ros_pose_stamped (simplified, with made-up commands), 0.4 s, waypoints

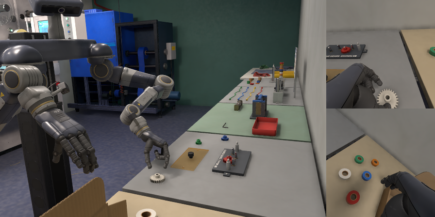R 402 -377 221, 0 0 -100, 100 0 0, 96, tips 15 -12 123, 21 106 124, 4 106 125, -13 107 122, -28 104 102. L 447 -3 53, 18 -50 -85, -94 -35 0, 26, tips 15 -19 124, 15 -75 126, 6 -43 74, -10 -40 66, -21 -39 60. Base. Camera 871 -863 493, -40 89 -23, 91 40 -5
right_pose: {position: {x: 0.4018, y: -0.3766, z: 0.2206}, orientation: {x: -0.707, y: -0.707, z: 0.000, w: 0.002}}
right_gripper: {position: 0.0960}
right_thumb: {thumb_x: 0.0149, thumb_y: -0.0120, thumb_z: 0.1231}
right_index: {index_x: 0.0211, index_y: 0.1056, index_z: 0.1242}
right_middle: {middle_x: 0.0039, middle_y: 0.1063, middle_z: 0.1253}
right_ring: {ring_x: -0.0125, ring_y: 0.1067, ring_z: 0.1216}
right_little: {little_x: -0.0281, little_y: 0.1044, little_z: 0.1022}
left_pose: {position: {x: 0.4469, y: -0.0030, z: 0.0532}, orientation: {x: 0.789, y: -0.548, z: 0.227, w: 0.159}}
left_gripper: {position: 0.0258}
left_thumb: {thumb_x: 0.0150, thumb_y: -0.0187, thumb_z: 0.1241}
left_index: {index_x: 0.0151, index_y: -0.0754, index_z: 0.1257}
left_middle: {middle_x: 0.0059, middle_y: -0.0435, middle_z: 0.0738}
left_ring: {ring_x: -0.0097, ring_y: -0.0398, ring_z: 0.0658}
left_little: {little_x: -0.0213, little_y: -0.0392, little_z: 0.0595}
base: {forward: 0.0000, left: 0.0000, turn_left: 0.000}

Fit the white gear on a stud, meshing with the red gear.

right_pose: {position: {x: 0.4018, y: -0.3768, z: 0.2206}, orientation: {x: -0.707, y: -0.707, z: 0.000, w: 0.002}}
left_pose: {position: {x: 0.4498, y: -0.0109, z: 0.0338}, orientation: {x: 0.791, y: -0.545, z: 0.227, w: 0.158}}
left_gripper: {position: 0.0187}
left_thumb: {thumb_x: 0.0150, thumb_y: -0.0244, thumb_z: 0.1241}
left_index: {index_x: 0.0152, index_y: -0.0684, index_z: 0.1252}
left_middle: {middle_x: 0.0058, middle_y: -0.0437, middle_z: 0.0736}
left_ring: {ring_x: -0.0098, ring_y: -0.0399, ring_z: 0.0660}
left_little: {little_x: -0.0208, little_y: -0.0392, little_z: 0.0591}
base: {forward: 0.0000, left: 0.0001, turn_left: 0.000}
